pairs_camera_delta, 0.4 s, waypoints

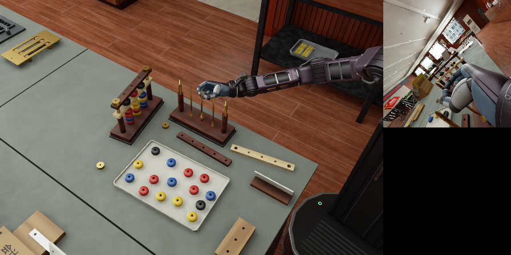R 31 -113 1289, -68 55 -48, -73 -51 45, 0, tips 15 30 90, 16 43 92, 6 37 58, -8 34 51, -18 34 46. Base. Camera 1061, -1 -66 -75

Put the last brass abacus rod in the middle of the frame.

position x=+1 y=+3 z=+5 thumb thumb_x=+1 thumb_y=+4 thumb_z=-2 index index_x=+1 index_y=-3 index_z=-2 middle middle_x=+0 middle_y=+0 middle_z=+0 ring ring_x=+0 ring_y=+0 ring_z=+0 little little_x=+0 little_y=+0 little_z=+0 | base forward=+0 left=+0 turn_left=+0.0
